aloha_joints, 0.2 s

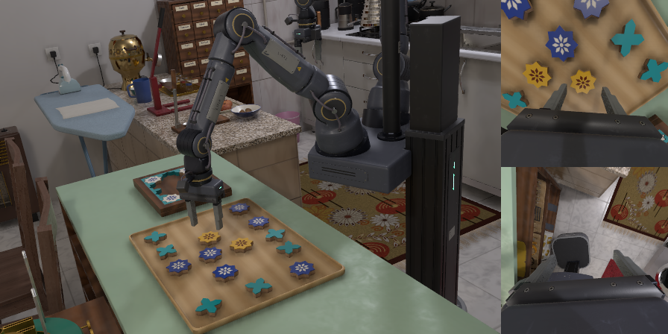R joints -4 9 11 102 -22 76 21, 396 -202 317, 0 0 -100, 0 -100 0, 110. L joints 41 32 -38 99 22 38 16, 208 599 60, 0 0 -100, 97 23 0, 67. Torso joints 531. Base. Camera -732 1443 694, 62 -69 -36, -77 -63 -11
[0.712, 0.558, -0.671, 1.721, 0.384, 0.656, 0.282, 0.61, -0.070, 0.159, 0.186, 1.772, -0.379, 1.324, 0.370, 1.00, 0.531, 0.000, 0.000, 0.000]

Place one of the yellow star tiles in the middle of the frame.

[0.727, 0.565, -0.665, 1.718, 0.390, 0.651, 0.270, 0.61, -0.071, 0.159, 0.186, 1.773, -0.379, 1.324, 0.371, 1.00, 0.531, 0.000, 0.000, 0.000]
